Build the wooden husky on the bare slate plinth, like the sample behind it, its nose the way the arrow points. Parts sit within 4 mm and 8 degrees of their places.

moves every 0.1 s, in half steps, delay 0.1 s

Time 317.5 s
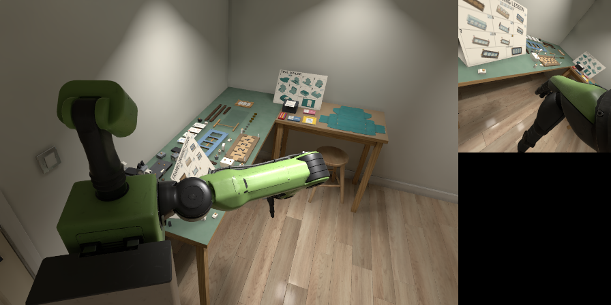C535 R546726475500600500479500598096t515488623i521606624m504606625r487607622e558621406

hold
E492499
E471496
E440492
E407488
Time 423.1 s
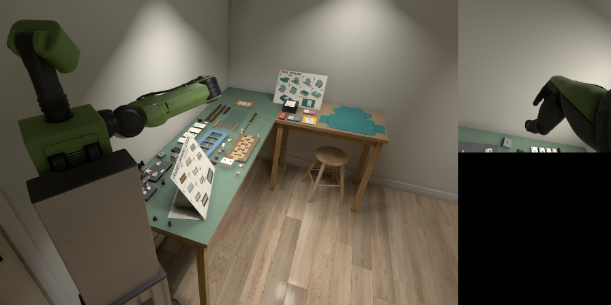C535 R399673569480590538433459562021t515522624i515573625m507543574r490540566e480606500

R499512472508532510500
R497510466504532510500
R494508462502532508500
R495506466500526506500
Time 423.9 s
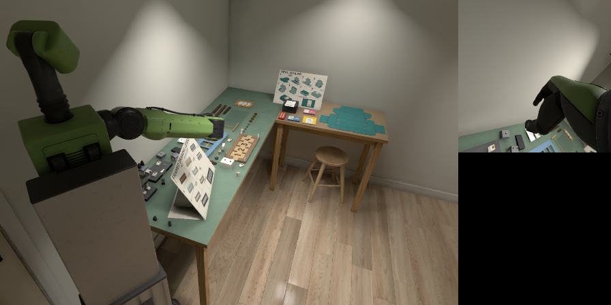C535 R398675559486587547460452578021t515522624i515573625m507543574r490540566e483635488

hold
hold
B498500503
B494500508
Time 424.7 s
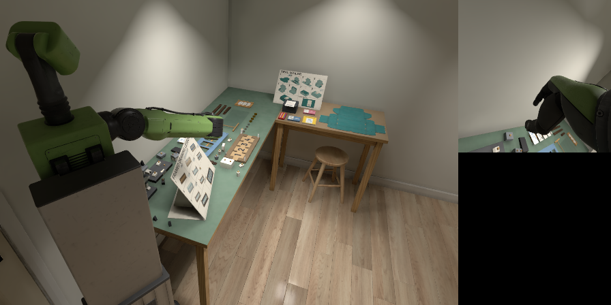C535 R393676554484588545455453576021t515522624i515573625m507543574r490540566e482635489

B473499537
R498500498 B469499542
B466499547
B463498553
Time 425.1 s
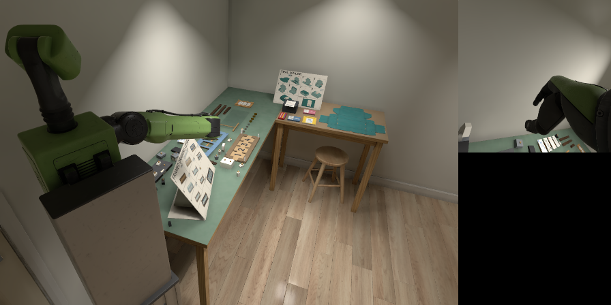C535 R384676545479588544447452570021t515522624i515573625m507543574r490540566e480635489

B459498557
B456498561
B453497565
B450497571
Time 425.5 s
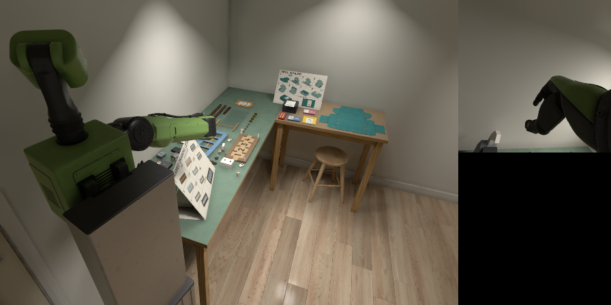C535 R371676527472588539436452560021t515522624i515573625m507543574r490540566e476635489

B447496574
R500500500 B445496577
B443496579
R500500500 B442495580
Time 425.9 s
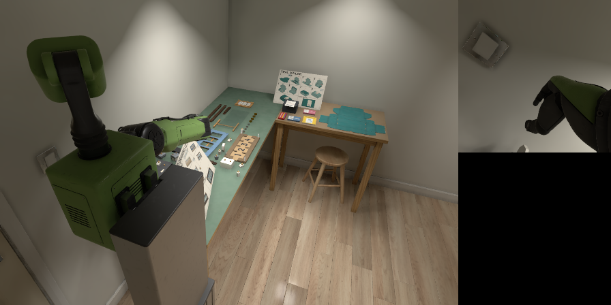C535 R360676502464587532424452544021t515522624i515573625m507543574r490540566e470636488

B440495584
B440495584
B438495585
B438495586
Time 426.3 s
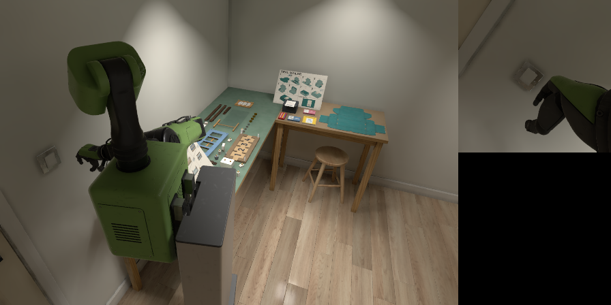C535 R354676472457587522416452524021t515522624i515573625m507543574r490540566e464636486

B437494587
B438494587
B438494585
B439495583
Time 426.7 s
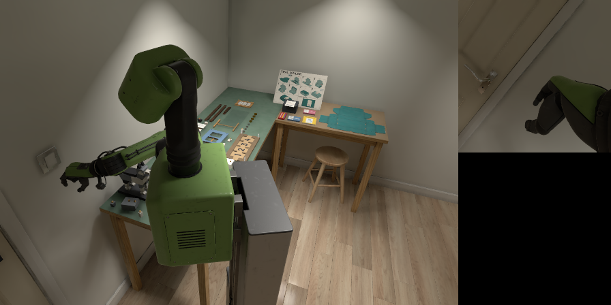C535 R356676439452587510412452501021t515522624i515573625m507543574r490540566e459636482

B440495582
B441495582
B442495580
B444495577
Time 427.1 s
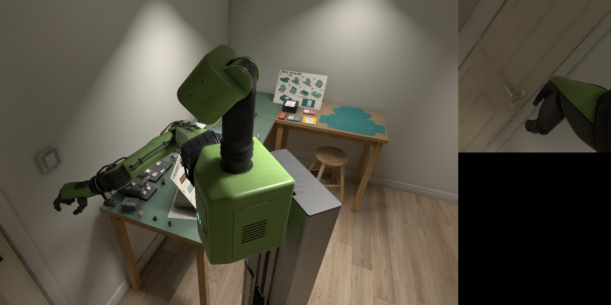C535 R367676410451587498415452479021t515522624i515573625m507543574r490540566e456636477

B447495574
B449495570
B451496565
B453496560
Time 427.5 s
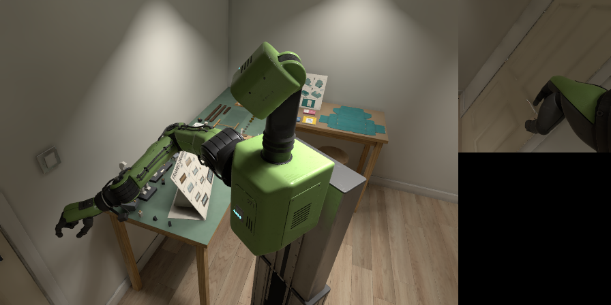C535 R383676384454587486423452459021t515522624i515573625m507543574r490540566e453636470

B457497556
B460497551
B464498546
B467498541
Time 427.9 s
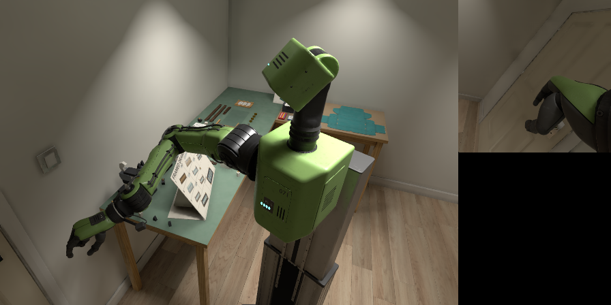C535 R399676369457587478431452446021t515522624i515573625m507543574r490540566e452636466

R498500500 B471498535
B475499529
B479499522
B483499519
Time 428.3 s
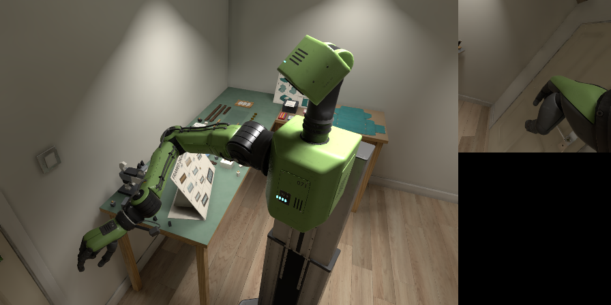C535 R408675363459587474436452439021t515522624i515573625m507543574r490540566e452636464

R498500500 B487499515
R498500499 B492499510
B496499505
hold
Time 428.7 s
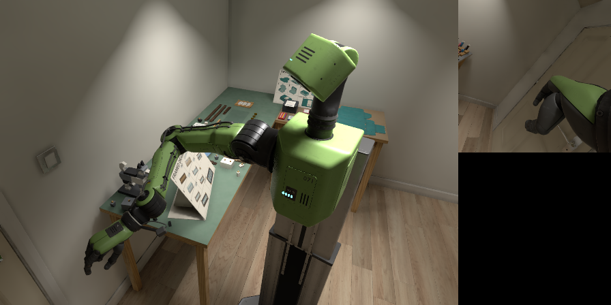C535 R413675361460587472439452437021t515522624i515573625m507543574r490540566e452635463

hold
hold
hold
hold
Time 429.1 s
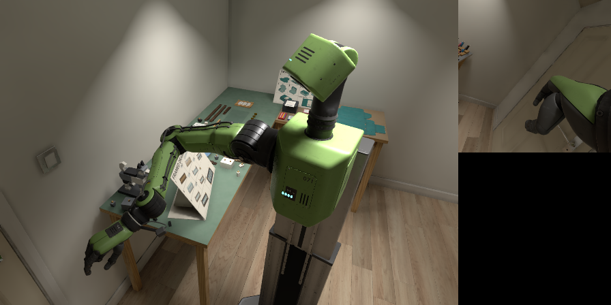C535 R412676361460588472439452437021t515522624i515573625m507543574r490540566e452635464

hold
hold
hold
B499500500
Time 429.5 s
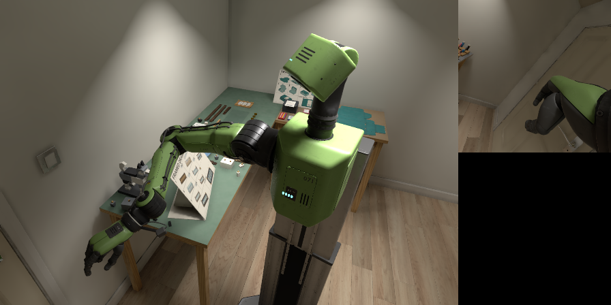C535 R413676360460588472439452437021t515522624i515573625m507543574r490540566e452635463

B493500497
B482500493
B469501485
B457501476
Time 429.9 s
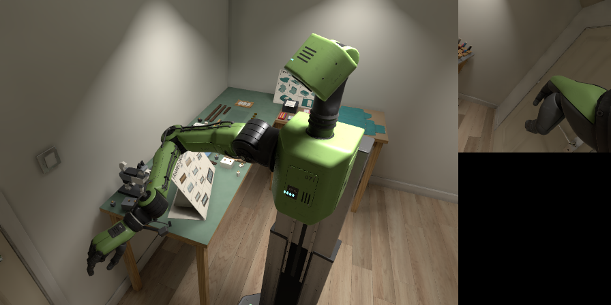C535 R415676362461588472439453436021t515522624i515573625m507543574r490540566e453635465

B447502472
R504496507 B440503471
B436503470
B435503473
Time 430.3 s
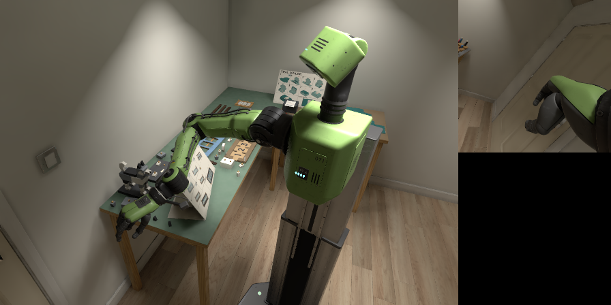C535 R426676393459588475435452440021t515522624i515573625m507543574r490540566e468635489

B437503474
B442503476
B449503481
B459503486
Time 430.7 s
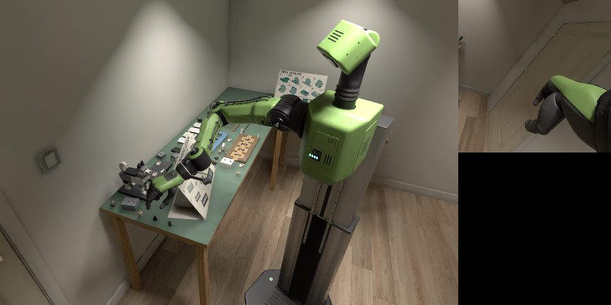C535 R440675424457587478431452445021t515522624i515573625m507543574r490540566e489635518

B471502491
B484502498
B495502498
B499502489
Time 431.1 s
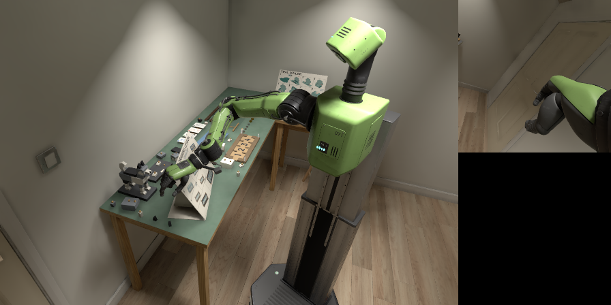C535 R446675436456587479430452447021t515522624i515573625m507543574r490540566e501635531

B497502473
B493502457
B490502445
R506496508 B489503437
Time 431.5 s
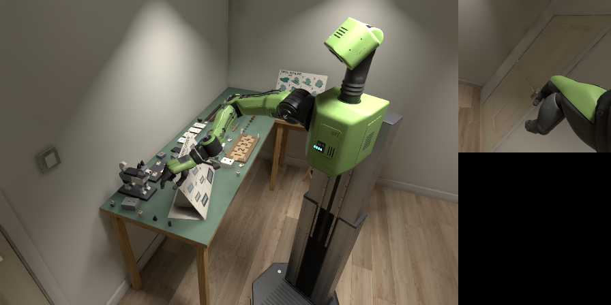C535 R446676456454588484424453455021t515522624i515573625m507543574r490540566e512635544

B488503431
B488503429
B488503429
B489503432
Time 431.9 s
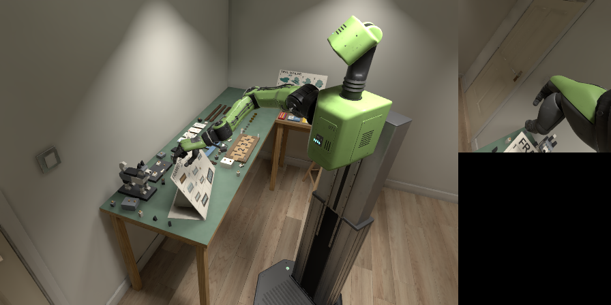C535 R451676488452588493417453470021t515522624i515573625m507543574r490540566e529634561

B490503437
B491502446
B493502457
B495502470
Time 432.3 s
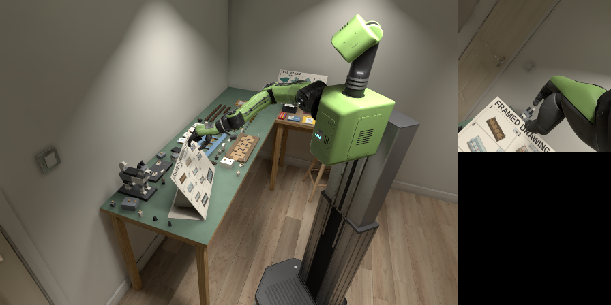C535 R462676518452588501413452486021t515522624i515573625m507543574r490540566e553634576

R499500496 B498502484
R498500496
hold
hold
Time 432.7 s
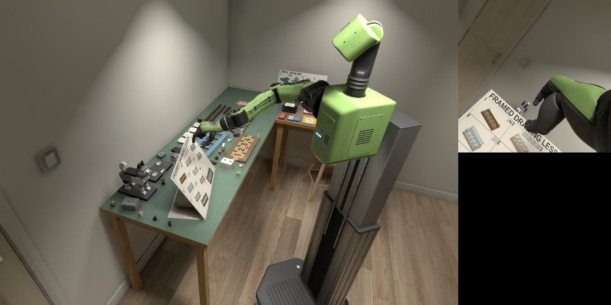C535 R465675523452588503413452489021t515522624i515573625m507543574r490540566e560635579

hold
hold
hold
hold
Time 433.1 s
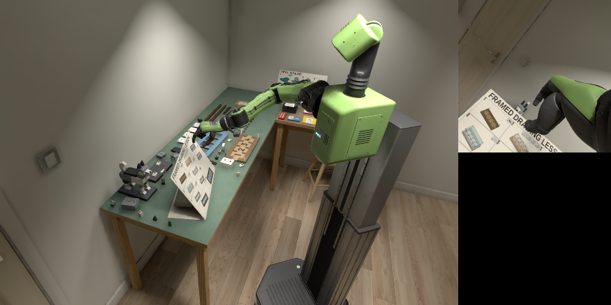C535 R465675524452587504413452489021t515522624i515573625m507543574r490540566e561635579

hold
R503518516500508496500 B500500500
R507538536499516492500
R512556554497522488500
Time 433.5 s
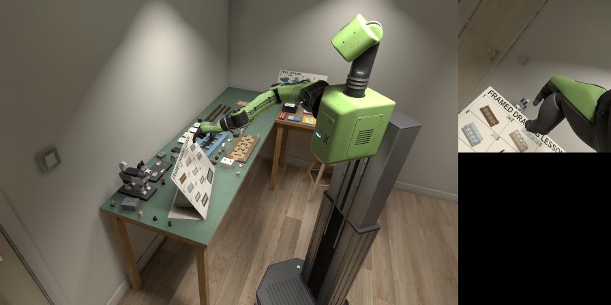C535 R466679528455589506411455494021t515522624i515573625m507543574r490540566e562636579

R517564567498526486500
R521570571499530483500
R528568571500530485500
R534566570500530485500
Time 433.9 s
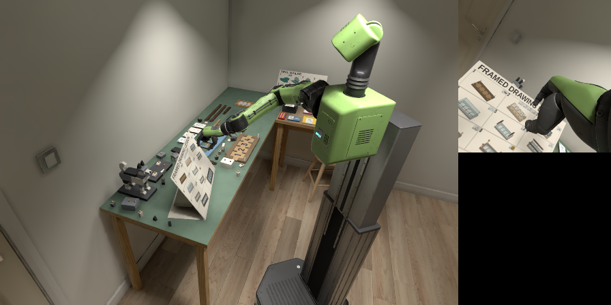C535 R470692540465593512407464511021t515522624i515573625m507543574r490540566e564637579

R537564573503530486500
R541562572503528486500
R545560570503528486500
R547558569503528488500
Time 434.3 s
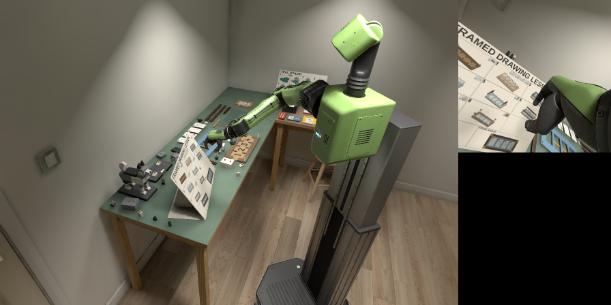C535 R478705556478596519408473530021t515522624i515573625m507543574r490540566e568639579

R549556570505530487500
R553552569506528489500
R557550567506528489500
R559550568506528489500
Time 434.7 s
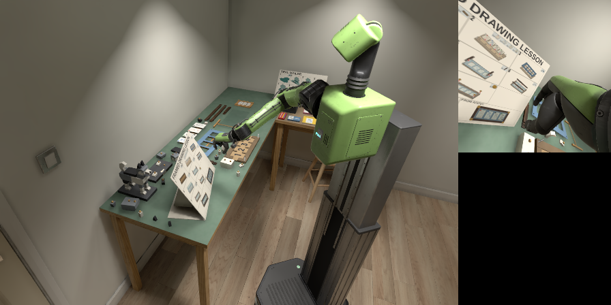C535 R491719573493596526416480550021t515522624i515573625m507543574r490540566e574642579

R561548568506528489500
R562548565506526489500
R561548563506526489500
R565550562506526489500
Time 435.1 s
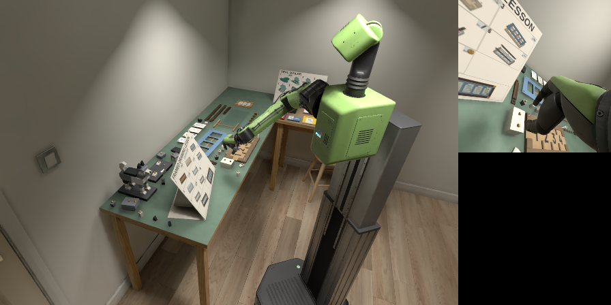C535 R504729588506595530426484565021t515522624i515573625m507543574r490540566e579645577

R563554558505524487500
R560564549501522487500
R552568537499518487500
R540558522498512490500
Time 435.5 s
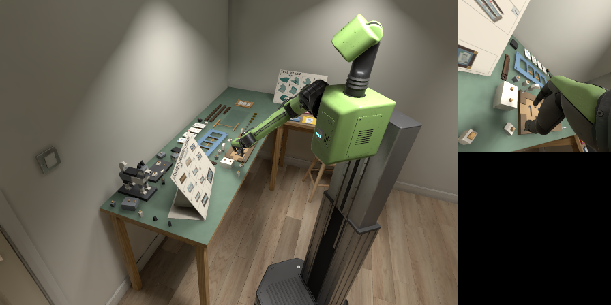C535 R516741598518594530435489575021t515522624i515573625m507543574r490540566e582651574

R524542510497508493500
R510522502
R502506499
hold
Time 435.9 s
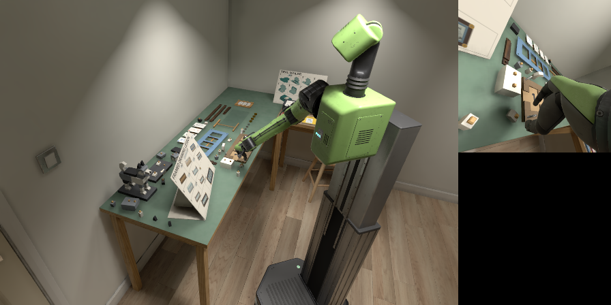C535 R521748600524593527439493579021t515522624i515573625m507543574r490540566e583658569

hold
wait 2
R496524502500506494500
R494550502497512488500
R496566500491510495500
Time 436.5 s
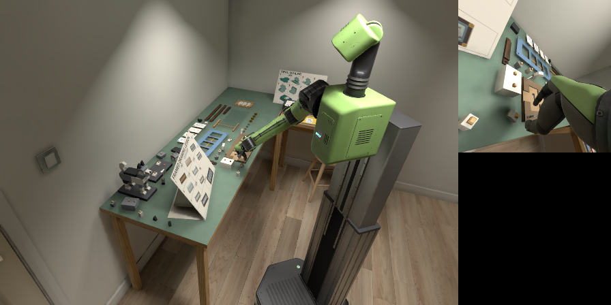C535 R521750600526593527440494580021t515522624i515573625m507543574r490540566e582660567

R499564503487504505500
R503544503490500507500
R503520501495500504500
hold
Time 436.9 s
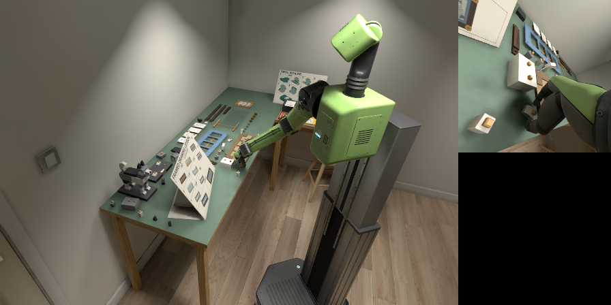C535 R520763600528594519443500582021t515522624i515573625m507543574r490540566e577669559

hold
hold
hold
Rt500504500i500497500
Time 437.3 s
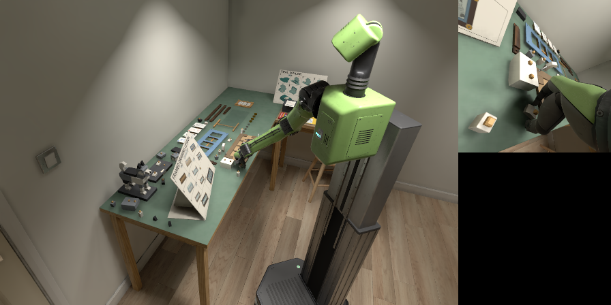C535 R520763600527595518443500582021t515522624i515573625m507543574r490540566e577669559

Ri500496500
Rt500504500i500496500
Rt500503500i500496500
Rt500503500i500496500
Ri500496500
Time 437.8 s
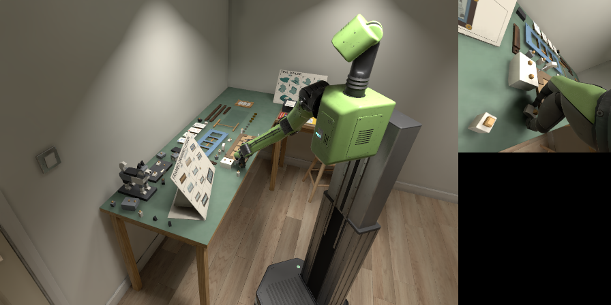C535 R520763600527595518443500582014t516526624i515568625m507543574r490540566e577669559

Rt499503500i500496500
Rt499503500i500496500
Rt499503500i500496500
Rt500503500i500495500
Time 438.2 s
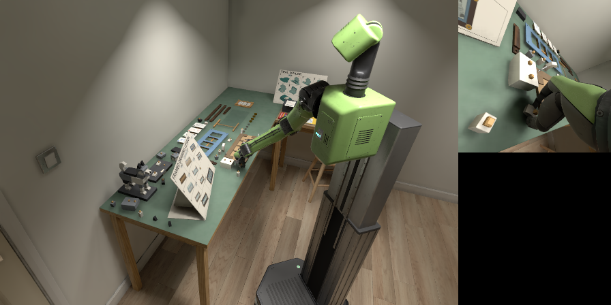C535 R520763600527595518443500582009t515529624i515564625m507543574r490540566e577669559

Rt500501500i500499500
R500500500t501505498i501495498m500500499r500500499
Rt501509497i501491497m500500497r500500497
Rt501511497i501490497
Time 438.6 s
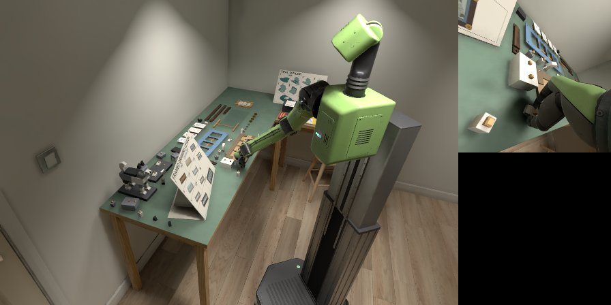C535 R520763600527595518443500582007t515530624i515562625m507543574r490540566e577669559

Rm500500497r500500497
R500498500i502490497m500500497r500500497
R500494500502500499500m500500497
R500486500m500500497r500500497
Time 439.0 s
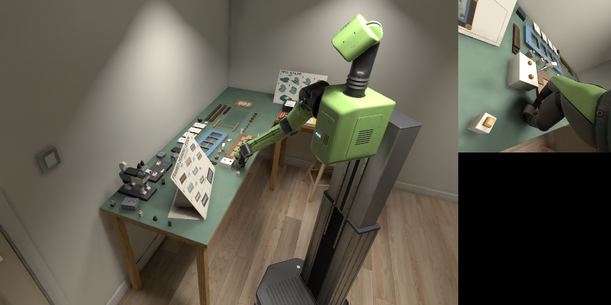C535 R520763600527594518443500582006t515531624i516561625m507544570r490540562e577669559

R500478500504498498500
R502462499507498501500m500500497r500501497
R502448499508496503500
R501444497508494503500m500500497r500501498
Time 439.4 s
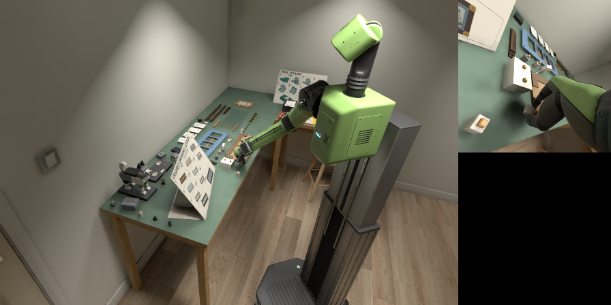C535 R520757600526594522442497582006t515531624i516561625m507544567r490541558e579666562

R501448497508496503500
R501466497505498502500m500501498r500501498
hold
hold
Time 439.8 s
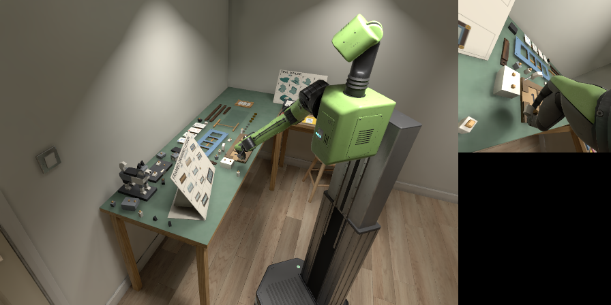C535 R520748600524593527440492580006t515531624i516561625m507544564r490542556e583658569

hold
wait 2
R500492500e500492500
R500480500e500482500
R500476500e500476500
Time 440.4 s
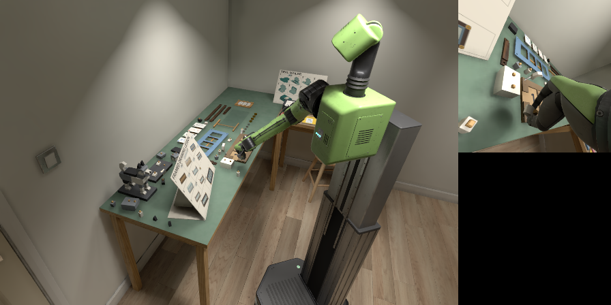C535 R520748600524593527440492580007t515531624i516561625m507545564r490542556e583658569

R500484500e500484500
hold
hold
R499502498500508500500
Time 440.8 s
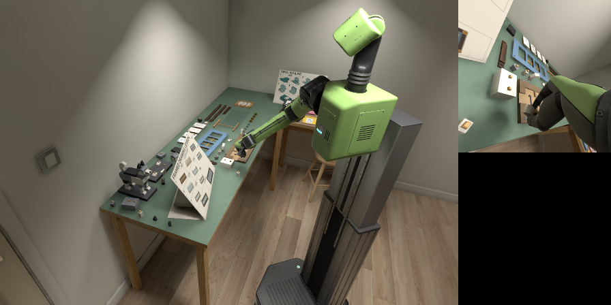C535 R520744600524593527440492580007t515531624i516561625m507545564r490542556e583655569

R498506496501518502500
R498510494501526502500t502510498m500500499r500501500
R498512490501532502500
R497516484501534502500
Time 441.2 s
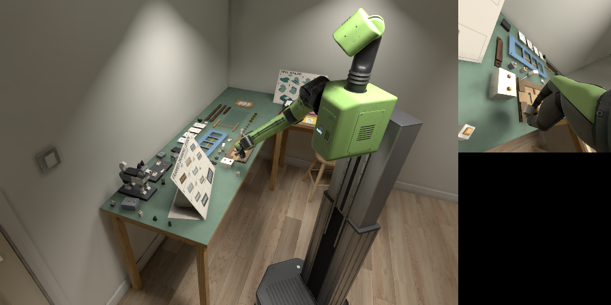C535 R520746599526593525450491586007t515531624i516561625m507545564r490543556e581658566

R496520480498534501500
R496532476496534500500
R495544474494532500500
R497544477493522499500
